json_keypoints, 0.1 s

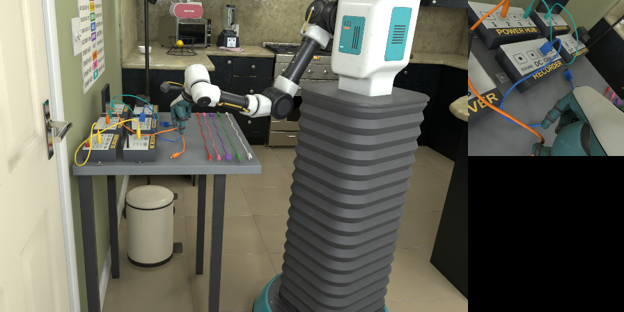R 457 -379 909, 0 0 -100, -6 -100 0, 11, tips 15 28 124, 15 65 125, 7 44 74, -10 40 66, -21 39 59. Base. Camera 1122 890 1338, -55 -76 -34, -82 56 6
{"arm": {"points": [457.4, -379.1, 1028.7, 458.4, -363.5, 908.7, 456.5, -394.7, 908.7], "thumb": [14.9, 28.2, 124.2], "index": [15.4, 65.2, 125.4], "middle": [6.6, 43.7, 74.4], "ring": [-9.8, 40.0, 65.8], "little": [-21.4, 39.1, 59.3]}, "base": [0.0, 0.0, 0.000]}

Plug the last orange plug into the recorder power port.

{"arm": {"points": [461.1, -382.2, 1051.9, 462.1, -366.7, 931.9, 460.1, -398.0, 931.9], "thumb": [14.8, 28.5, 124.1], "index": [15.2, 65.7, 125.9], "middle": [6.6, 43.8, 74.6], "ring": [-9.9, 40.9, 65.4], "little": [-21.2, 39.2, 59.2]}}
